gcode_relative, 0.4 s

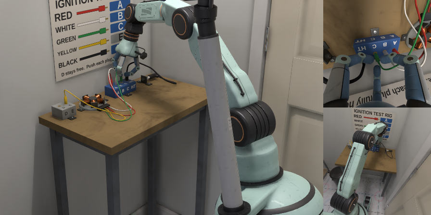R 615 -105 870, 15 21 -97, 54 80 26, 18, tips 0 -17 133, 15 8 133, -15 9 132. Base. Camera -608 1129 1480, 58 -71 -40, -77 -64 1

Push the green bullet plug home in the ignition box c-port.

G91 G1 X0.0 Y0.0 Z0.0 A0.0 B0.0 C0.0 S1.4
M100 (thumb) 0.0 6.3 0.0
M100 (index) -6.1 -3.5 -0.8
M100 (middle) 4.9 -2.6 0.1
